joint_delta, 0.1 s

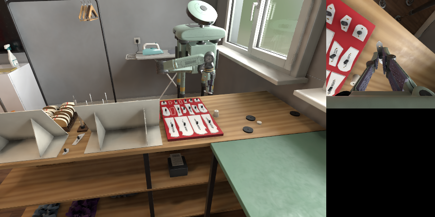R joints 77 94 -61 144 -60 100 -144, 469 -9 107, -4 7 -100, -58 81 8, 9. Torso joints 552. Base. Camera 1706 -427 666, -87 5 -49, 8 100 -4

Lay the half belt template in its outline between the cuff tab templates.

R610518486485485502487491 B500500500
